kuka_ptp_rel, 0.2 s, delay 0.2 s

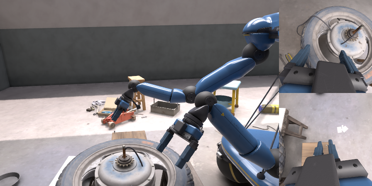R joints 16 47 57 14 -72 -25, 791 -370 340, 57 8 -82, 14 -99 0, 20. L joints -23 17 118 -32 -101 32, 581 124 404, 63 29 -72, 42 -91 0, 94. Torso joints 36. Camera 721 665 785, -8 -96 -28, -100 9 -3

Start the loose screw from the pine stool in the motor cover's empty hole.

R: PTP_REL {A1 -0.09, A2 -0.05, A3 -0.90, A4 0.03, A5 0.94, A6 -0.15}
